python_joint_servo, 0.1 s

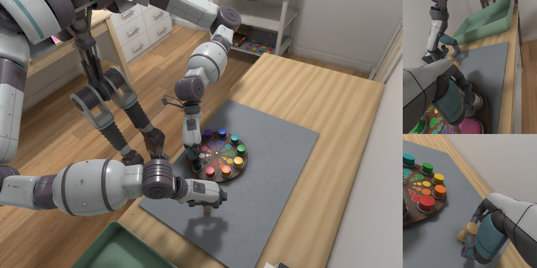R joints 55 52 -56 101 56 -50 7, 690 -217 58, 1 0 -100, 82 58 1, 14, tips 25 34 133, 26 82 135, 9 55 79. L joints 67 37 -84 118 35 -57 37, 521 -63 57, 1 -1 -100, -65 76 -1, 0, tips 24 -49 132, 29 -63 134, 9 -56 79. Torso joints 535. Base. Camera 930 -486 846, -42 50 -76, 82 56 -8
right.servo_j([0.955, 0.902, -0.983, 1.762, 0.978, -0.872, 0.131])
right.gripper.move(0.014)
right.move_thumb(0.025, 0.034, 0.133)
right.move_index(0.026, 0.082, 0.135)
right.move_middle(0.009, 0.055, 0.079)
left.servo_j([1.177, 0.642, -1.474, 2.059, 0.606, -0.995, 0.645])
left.gripper.move(0.000)
left.move_thumb(0.024, -0.049, 0.132)
left.move_index(0.029, -0.063, 0.134)
left.move_middle(0.009, -0.056, 0.079)
torso.move(0.535)
base.move(0.000, 0.000, 0.000)

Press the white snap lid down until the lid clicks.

right.servo_j([0.957, 0.899, -0.985, 1.754, 0.982, -0.872, 0.125])
right.gripper.move(0.000)
right.move_thumb(0.025, 0.038, 0.130)
right.move_index(0.027, 0.074, 0.132)
right.move_middle(0.009, 0.056, 0.079)
left.servo_j([1.152, 0.634, -1.483, 2.022, 0.588, -0.969, 0.634])
left.move_thumb(0.026, -0.057, 0.129)
left.move_index(0.029, -0.058, 0.132)
left.move_middle(0.009, -0.056, 0.080)
